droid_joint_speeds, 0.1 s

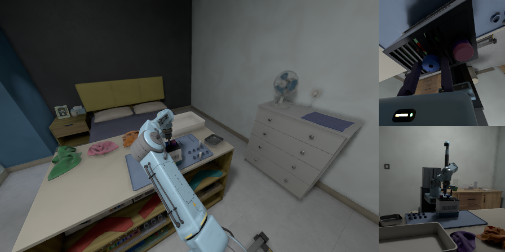R joints -18 58 -59 68 20 93 130, 681 -94 197, 0 -1 -100, -26 -97 1, 42. Torso joints 516. Base. Camera 17 138 729, 74 -44 -50, -51 -86 0

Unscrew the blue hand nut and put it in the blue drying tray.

[-0.18, 0.19, -0.49, 0.12, 0.27, 0.31, 1.49, 0.42, 0.000, 0.000, 0.000, 0.00]
